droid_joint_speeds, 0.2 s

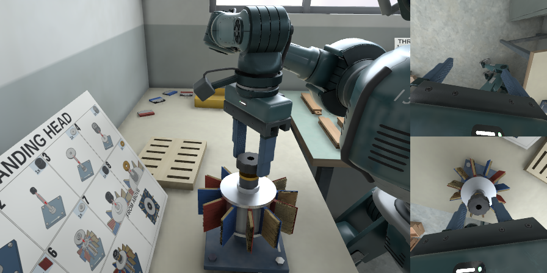R joints 108 13 -82 104 -70 97 -109, 342 15 190, 0 -1 -100, 38 -93 1, 58. L joints 140 25 66 116 50 70 94, -4 561 175, -1 0 -100, 84 -54 -1, 110. Torso joints 283. Base. Camera 472 428 449, -11 -88 -45, -99 12 0

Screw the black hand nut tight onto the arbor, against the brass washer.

[-0.22, -0.03, 0.23, 0.02, -0.16, 0.20, -1.87, 0.48, 0.00, 0.00, 0.00, 0.00, 0.00, 0.00, 0.00, 0.00, 0.000, 0.000, 0.000, 0.00]
